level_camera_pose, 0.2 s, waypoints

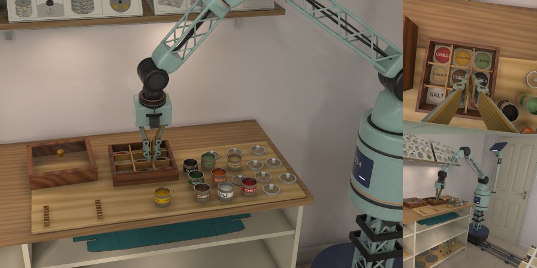R -153 1011 1714, -4 98 17, 97 1 22, 4. Camera 1066, 1 47 88, 100 -2 0
R462753679496598517597501522004

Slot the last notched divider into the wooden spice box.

R462753679495598518597500522000
